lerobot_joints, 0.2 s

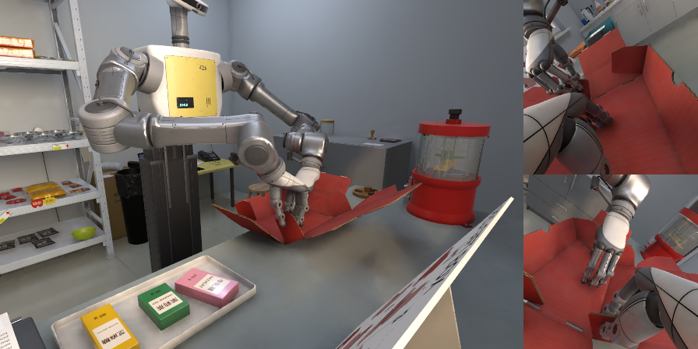R joints 54 39 -54 83 90 -62 -43, 678 -112 866, 0 0 -100, 9 100 0, 0, tips 17 40 135, 25 55 136, 7 57 135, -12 58 132. L joints 43 35 -58 100 60 -53 -10, 605 37 817, 1 -2 -100, -32 95 -2, 99, tips 9 7 134, 25 -107 136, 6 -110 135, -12 -109 131. Torso joints 765. Base. Camera 1114 -641 1165, -68 69 -25, 71 70 0
{"right_j1.pos": 54.3, "right_j2.pos": 38.9, "right_j3.pos": -54.3, "right_j4.pos": 83.2, "right_j5.pos": 89.8, "right_j6.pos": -61.7, "right_j7.pos": -43.0, "right_grip.pos": 0, "right_thumb_x.pos": 16.8, "right_thumb_y.pos": 40.4, "right_thumb_z.pos": 134.7, "right_index_x.pos": 25.0, "right_index_y.pos": 54.8, "right_index_z.pos": 135.8, "right_middle_x.pos": 6.8, "right_middle_y.pos": 57.3, "right_middle_z.pos": 135.1, "right_ring_x.pos": -11.7, "right_ring_y.pos": 57.6, "right_ring_z.pos": 132.2, "left_j1.pos": 43.2, "left_j2.pos": 35.3, "left_j3.pos": -58.3, "left_j4.pos": 99.8, "left_j5.pos": 60.3, "left_j6.pos": -53.1, "left_j7.pos": -9.6, "left_grip.pos": 96, "left_thumb_x.pos": 9.2, "left_thumb_y.pos": 6.8, "left_thumb_z.pos": 133.8, "left_index_x.pos": 24.8, "left_index_y.pos": -107.2, "left_index_z.pos": 136.1, "left_middle_x.pos": 6.3, "left_middle_y.pos": -109.8, "left_middle_z.pos": 134.7, "left_ring_x.pos": -11.9, "left_ring_y.pos": -109.3, "left_ring_z.pos": 131.5, "t1.pos": 765.1, "forward.pos": 0.0, "left.pos": 0.0, "turn_left.pos": 0.0}

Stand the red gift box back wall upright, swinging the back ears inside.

{"right_j1.pos": 52.5, "right_j2.pos": 40.5, "right_j3.pos": -55.2, "right_j4.pos": 88.2, "right_j5.pos": 85.2, "right_j6.pos": -58.6, "right_j7.pos": -38.7, "right_grip.pos": 0, "right_thumb_x.pos": 18.8, "right_thumb_y.pos": 61.4, "right_thumb_z.pos": 125.7, "right_index_x.pos": 22.1, "right_index_y.pos": 43.5, "right_index_z.pos": 131.1, "right_middle_x.pos": 6.0, "right_middle_y.pos": 53.2, "right_middle_z.pos": 132.9, "right_ring_x.pos": -11.7, "right_ring_y.pos": 53.6, "right_ring_z.pos": 130.2, "left_j1.pos": 42.8, "left_j2.pos": 35.2, "left_j3.pos": -58.5, "left_j4.pos": 99.0, "left_j5.pos": 60.7, "left_j6.pos": -52.8, "left_j7.pos": -10.2, "left_grip.pos": 81, "left_thumb_x.pos": 9.2, "left_thumb_y.pos": 0.8, "left_thumb_z.pos": 134.8, "left_index_x.pos": 24.8, "left_index_y.pos": -105.9, "left_index_z.pos": 136.1, "left_middle_x.pos": 6.3, "left_middle_y.pos": -106.8, "left_middle_z.pos": 135.7, "left_ring_x.pos": -11.8, "left_ring_y.pos": -109.5, "left_ring_z.pos": 131.4, "t1.pos": 764.4, "forward.pos": 0.0, "left.pos": 0.0, "turn_left.pos": 0.0}
